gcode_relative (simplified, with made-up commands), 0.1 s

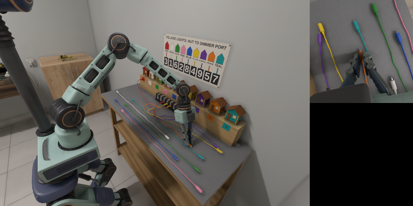R 517 -266 25, -2 -36 -93, -100 3 1, 11. Base. Camera 51 -600 598, 49 69 -53, 82 -57 2

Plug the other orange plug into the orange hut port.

G91 G1 X0.0 Y0.0 Z8.5 A0.0 B0.0 C1.5 S0.0
